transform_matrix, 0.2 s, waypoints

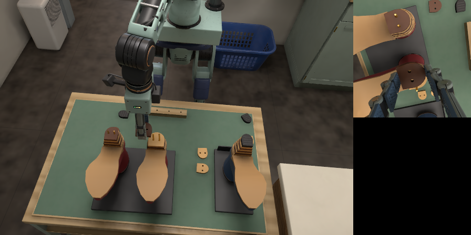R 619 -91 270, 0 0 -100, -100 -3 0, 48. Base. Camera 1050 5 932, -58 0 -82, -7 100 5
matrix: 0.026 -1.000 0.001 0.619 -1.000 -0.026 0.002 -0.091 -0.002 -0.001 -1.000 0.270; gripper: 0.048
base: 0.000 0.000 0.000

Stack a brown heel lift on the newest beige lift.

matrix: 0.028 -1.000 0.001 0.618 -1.000 -0.028 0.002 -0.082 -0.002 -0.001 -1.000 0.269; gripper: 0.037
